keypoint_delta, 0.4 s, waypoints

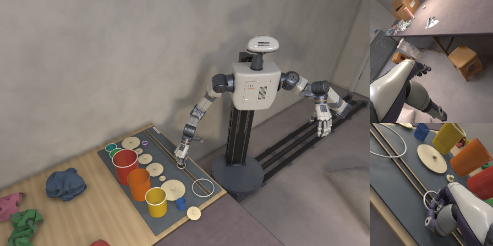R -36 1233 1140, -1 100 0, -54 0 -84, 0, tips 18 38 106, 19 51 108, 6 43 72, -10 40 64, -21 39 58. L 698 911 1089, 0 100 0, -4 0 100, 96, tips 15 12 123, 21 -106 124, 4 -106 125, -13 -107 122, -28 -104 102. Base. Camera 1253, -1 62 78, 100 2 0

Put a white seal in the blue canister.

R500487491500500500500501500t501504498i501496497m500500495r500500496l501501496 B500500500
